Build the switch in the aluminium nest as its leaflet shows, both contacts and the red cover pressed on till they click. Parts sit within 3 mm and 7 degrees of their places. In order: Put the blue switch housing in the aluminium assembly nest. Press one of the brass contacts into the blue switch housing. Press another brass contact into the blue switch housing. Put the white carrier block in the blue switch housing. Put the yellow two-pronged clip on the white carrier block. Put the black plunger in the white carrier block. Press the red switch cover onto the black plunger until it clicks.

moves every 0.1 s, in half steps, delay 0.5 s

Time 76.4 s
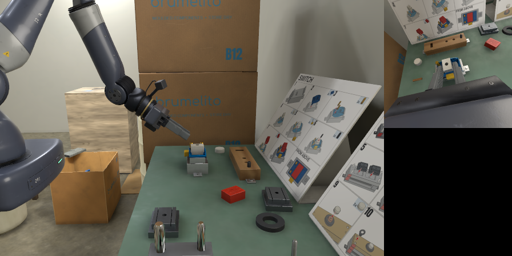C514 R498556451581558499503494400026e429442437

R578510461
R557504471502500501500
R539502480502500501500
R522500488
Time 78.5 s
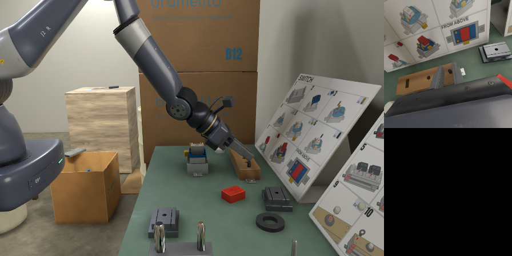C514 R540566433578562502502500400022e453457421

R498498499
hold
hold
hold
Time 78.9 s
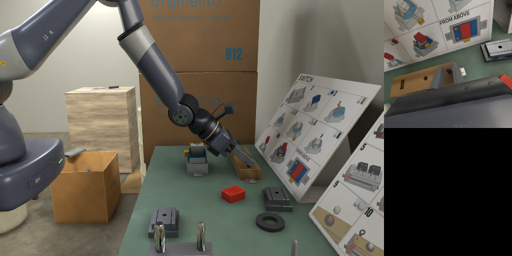C514 R540569433579562502502500400022e455459421

R498488499
R498478499
R496468500
R492462503
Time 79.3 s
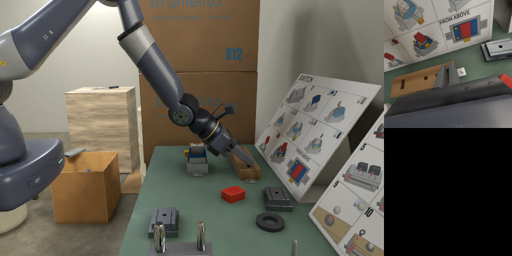C514 R540569433578562502502501400008e455459421

R473460513498500499500
R451458527496500498500
R427464537496500500500
R415474544496500500500
R411484547496500500500
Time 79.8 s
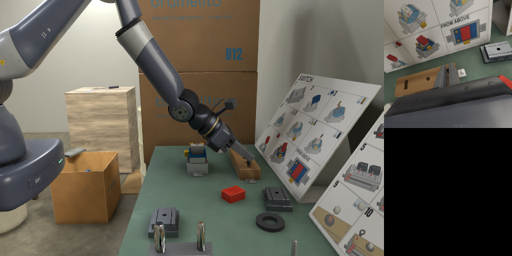C514 R540567433578562502502501400008e453457421

R411490547
R417494543497500501500
R426498539496500500500
R447498529497500501500
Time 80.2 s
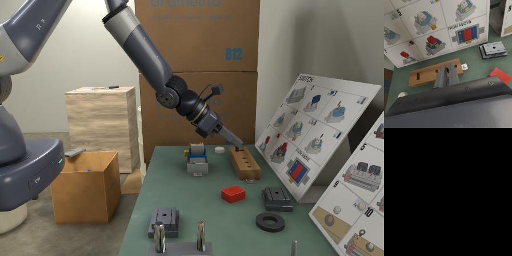C514 R530557438579562501502499400008e445448424

R467500517499500502500
R480500508
R491498504
hold
